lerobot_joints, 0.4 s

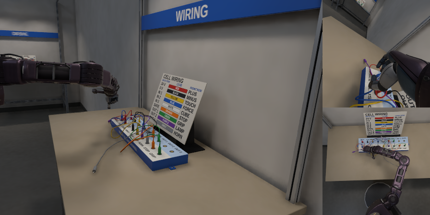R joints 90 67 -106 93 99 -26 -10, 558 -274 149, 16 14 -98, 85 48 21, 13, tips 14 22 91, 14 57 92, 5 37 62, -8 34 56, -18 32 50. Torso joints 692. Base. Camera -501 -1035 481, 89 38 -25, 40 -92 3
{"j1.pos": 89.7, "j2.pos": 67.4, "j3.pos": -105.5, "j4.pos": 93.0, "j5.pos": 99.3, "j6.pos": -25.8, "j7.pos": -10.2, "grip.pos": 16, "thumb_x.pos": 14.2, "thumb_y.pos": 21.6, "thumb_z.pos": 90.6, "index_x.pos": 14.2, "index_y.pos": 57.4, "index_z.pos": 91.6, "middle_x.pos": 4.8, "middle_y.pos": 36.7, "middle_z.pos": 61.8, "ring_x.pos": -8.4, "ring_y.pos": 33.6, "ring_z.pos": 55.5, "little_x.pos": -17.9, "little_y.pos": 32.5, "little_z.pos": 50.3, "t1.pos": 692.0, "forward.pos": 0.0, "left.pos": 0.0, "turn_left.pos": 0.0}

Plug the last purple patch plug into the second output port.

{"j1.pos": 93.9, "j2.pos": 57.5, "j3.pos": -110.0, "j4.pos": 90.3, "j5.pos": 76.7, "j6.pos": -30.5, "j7.pos": 27.6, "grip.pos": 16, "thumb_x.pos": 14.2, "thumb_y.pos": 21.7, "thumb_z.pos": 90.6, "index_x.pos": 14.5, "index_y.pos": 57.5, "index_z.pos": 91.7, "middle_x.pos": 4.7, "middle_y.pos": 36.8, "middle_z.pos": 61.9, "ring_x.pos": -8.5, "ring_y.pos": 33.7, "ring_z.pos": 54.8, "little_x.pos": -17.2, "little_y.pos": 32.4, "little_z.pos": 49.8, "t1.pos": 692.0, "forward.pos": 0.0, "left.pos": -0.1, "turn_left.pos": 0.0}
